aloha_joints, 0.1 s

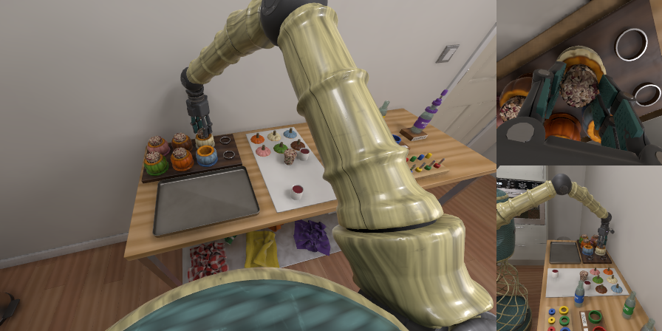R joints 123 2 27 72 -28 -57 77, 898 -26 109, 0 1 -100, -74 -68 0, 47. Torso joints 649. Base. Head -16 45. Camera 129 -23 620, 67 -20 -71, -28 -96 0
[2.148, 0.033, 0.466, 1.264, -0.481, -0.995, 1.344, 0.42, 0.649, 0.000, 0.000, 0.000, -0.285, 0.791]

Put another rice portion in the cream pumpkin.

[2.140, 0.030, 0.461, 1.268, -0.482, -0.979, 1.346, 0.41, 0.650, 0.000, 0.000, 0.000, -0.285, 0.791]
